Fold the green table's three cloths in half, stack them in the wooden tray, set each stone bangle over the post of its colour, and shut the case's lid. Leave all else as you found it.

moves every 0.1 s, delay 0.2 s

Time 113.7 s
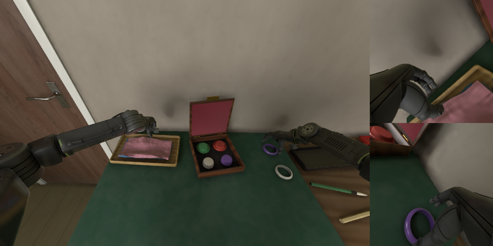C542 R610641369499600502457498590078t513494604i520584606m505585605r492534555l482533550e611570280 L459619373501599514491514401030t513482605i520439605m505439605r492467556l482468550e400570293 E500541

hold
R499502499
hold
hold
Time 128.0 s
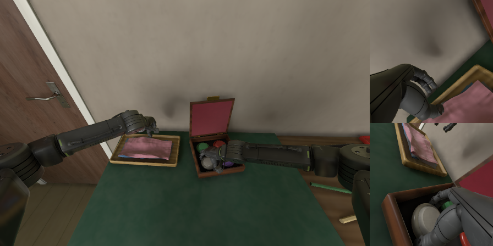C542 R526645346499600502436498576064t513501605i520577605m505579605r492535547l482535543e600569292 L459619373501599514491514401030t513482605i520439605m505439605r492467556l482468550e400571292 E500541

R500499499t501510500i499495500m500495499r500501500
R500498499t500503500i500498500m500498500
Rt500499500i500501500m500501500r500499500
R500497499t500499500i500501500m500502500r500499500
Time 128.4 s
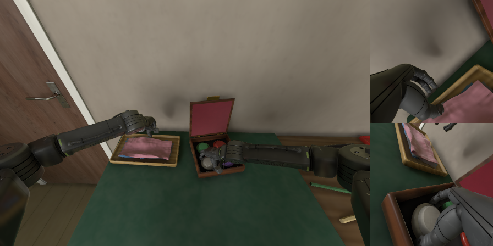C542 R526645346499600502436498577064t513501605i520577605m505579605r492535547l482535543e600570292 L459619373501599514491514401030t513482605i520439605m505439605r492467556l482468550e400571293 E500541

R500492498t500498500i500502500m500502500
R500485497t500498500i500503500m500503500
R501475495t500495500i500507500m500505500r500500501l500499501
R501468491r500500503
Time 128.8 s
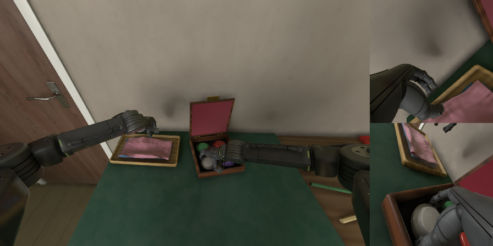C542 R526644346499600502436498577068t513499604i521578605m506581605r492535547l482535543e600569292 L459619373501599514491514401030t513482605i520439605m505439605r492467556l482468550e400571292 E500541

R502462487r499501504l500499504
R503461484r500499505
R502466485i499500500r500499503l501499505
R501475487r500500502
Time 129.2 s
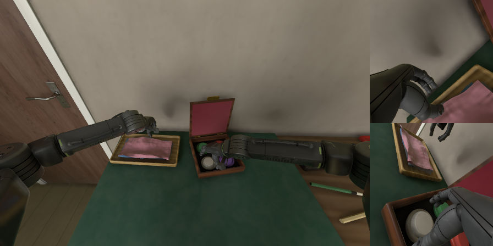C542 R527634343499600502436498577079t513494604i521585605m506585605r492535550l482534545e603565291 L459619373501599514491514401030t513482605i520439605m505439605r492467556l482468550e400571292 E500541

R501485492r500500502l501499503
hold
Rr500500502l500500501
hold
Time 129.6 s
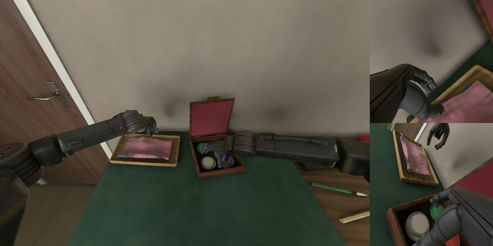C542 R527626340499600502436498577079t513494604i520585605m506585605r492534554l482533549e607561288 L459619373501599514491514401030t513482605i520439605m505439605r492467556l482468550e400571293 E500541

Rr500500501
hold
R500497500501501500500t500506500i500494500m500494500
R501492501503503501500t500512500i500488500m500489500
R502484503505507503500t500512500i500488500m500488500e504497496
R503474505508511504500t500511500i500489500m500488500e507497493
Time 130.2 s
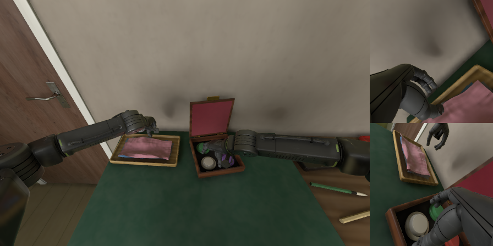C542 R527625340499600502436497577073t513497605i520582606m506582605r492534555l482533550e607561288 L459619373501599514491514401030t513482605i520439605m505439605r492467556l482468550e400571293 E500541

R504466507511515505500t500512500i500488500m500488500e508496492
R505460508514517506500t500513500i500488500m500488500
R506458509515518507500t500501500i500498500m500497500
R505457509515519507500t500505499i500498499m500497499r500500499
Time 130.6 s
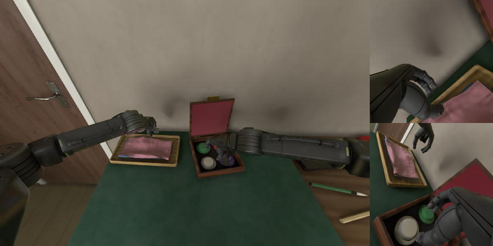C542 R528617342495599511446488583043t513511605i520566605m506567605r492534555l482533550e609560286 L459619373501599514491514401030t513482605i520439605m505439605r492467556l482468550e400571293 E500541

R505457510515519507500t499500500i500497500m500498500r500500501
R505456510515519507500t500504500m500495500
R505457514514518506500t500504500i500496500r500500501
R505457521512515505500i500499500m500499500e494492508
